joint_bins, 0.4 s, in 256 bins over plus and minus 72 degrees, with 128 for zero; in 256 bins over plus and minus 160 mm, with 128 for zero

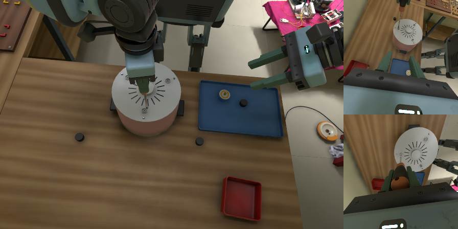R joints 134 27 -96 102 -70 88 151, 453 -85 300, 1 3 -100, -97 -22 -2, 33. L joints 121 64 -86 117 127 -63 139, 425 165 323, 1 -71 -71, -100 -1 0, 46. Torso joints 448. Base. Camera 718 -32 730, -40 4 -92, -7 100 7

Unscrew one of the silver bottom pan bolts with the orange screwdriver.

127 127 126 127 128 128 137 1 128 128 128 128 128 128 128 107 128 128 128 128
